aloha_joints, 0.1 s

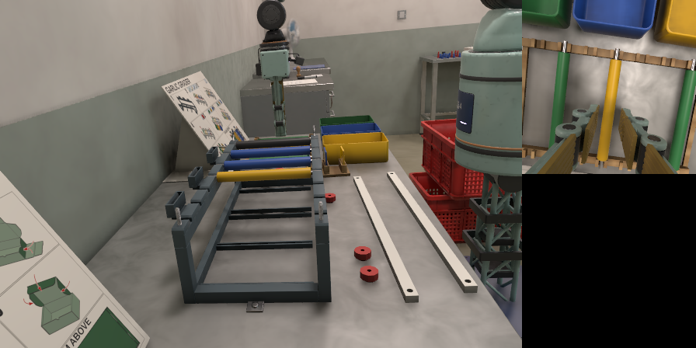R joints -1 46 118 0 16 1, 697 13 81, 0 0 -100, 0 100 0, 32. Torso joints 235. Base. Camera 600 1302 372, 13 -94 -32, -99 -10 -9
[-0.019, 0.806, 2.066, 0.000, 0.273, 0.018, 0.18, 0.235, 0.000, 0.000, 0.000]

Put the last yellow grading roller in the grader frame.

[-0.021, 0.827, 2.062, -0.007, 0.257, 0.028, 0.18, 0.235, 0.000, 0.000, 0.000]
